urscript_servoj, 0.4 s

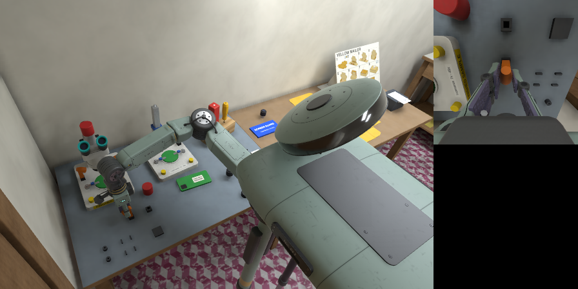R joints -7 106 -95 96 -74 86 11, 527 427 59, 0 -4 -100, -100 0 0, 22. Torso joints 621. Base. Camera -162 492 1036, 60 -40 -69, -50 -86 6
servoj([-0.1302, 1.8550, -1.6625, 1.6712, -1.2879, 1.4980, 0.1983])
rq_move(208)
set_torso([0.621])
set_base([0.000, 0.000, 0.0000])

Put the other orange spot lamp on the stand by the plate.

servoj([-0.0985, 1.9096, -1.5965, 1.6509, -1.2273, 1.5618, 0.1540])
rq_move(254)
set_base([0.000, 0.000, -0.0001])
